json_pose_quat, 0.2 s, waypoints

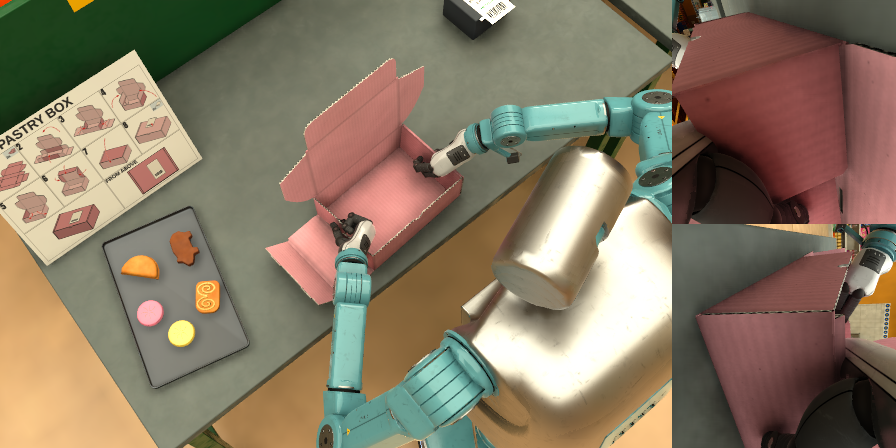R 517 -132 37, 65 4 -76, -7 100 0, 8, tips 13 36 122, 21 59 123, 4 58 124. L 518 119 47, 86 7 -50, -8 100 0, 0, tips 16 -38 124, 17 -49 125, 6 -45 63. Base. Camera -55 454 1527, 35 -20 -91, -61 -79 -6
{"right": {"position": [0.517, -0.132, 0.037], "rotation": [0.345, -0.033, 0.938, 0.011], "gripper": 0.008, "thumb": [0.013, 0.036, 0.122], "index": [0.021, 0.059, 0.123], "middle": [0.004, 0.058, 0.124]}, "left": {"position": [0.518, 0.119, 0.047], "rotation": [0.501, -0.032, 0.865, 0.020], "gripper": 0.000, "thumb": [0.016, -0.038, 0.124], "index": [0.017, -0.049, 0.125], "middle": [0.006, -0.045, 0.063]}, "base": [0.000, 0.000, 0.000]}

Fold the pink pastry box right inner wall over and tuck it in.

{"right": {"position": [0.517, -0.130, 0.028], "rotation": [0.340, -0.034, 0.940, 0.011], "gripper": 0.000, "thumb": [0.019, 0.051, 0.117], "index": [0.021, 0.054, 0.121], "middle": [0.005, 0.054, 0.122]}, "left": {"position": [0.519, 0.120, 0.045], "rotation": [0.503, -0.031, 0.863, 0.020], "thumb": [0.019, -0.066, 0.110], "index": [0.024, -0.018, 0.106]}}
